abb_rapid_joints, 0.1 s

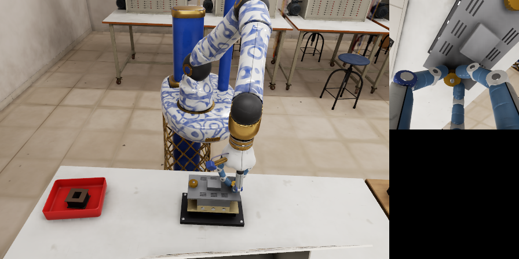R joints -35 37 -44 100 31 56 167, 527 21 125, -1 0 -100, -99 15 1, 19, tips 0 -18 145, 13 4 143, -12 16 144. Torso joints 573. Base. Camera 1026 -202 703, -79 16 -59, 18 98 3
MoveAbsJ [-35.2,37.3,-44.4,100.4,30.9,55.5,167.1], vmax, fine, tool0;
g_MoveTo 18.6;
Set_thumb [0.0,-18.3,145.4];
Set_index [13.4,3.7,143.5];
Set_middle [-11.7,15.7,144.2];
Set_torso [572.7];
Set_base [0.0,0.0,0.0];

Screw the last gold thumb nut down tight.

MoveAbsJ [-35.3,37.4,-44.4,100.1,31.0,55.8,167.6], vmax, fine, tool0;
g_MoveTo 3.5;
Set_thumb [0.0,-5.4,139.3];
Set_index [-1.5,4.7,137.5];
Set_middle [-5.7,-8.4,135.2];
Set_base [0.1,0.1,0.0];
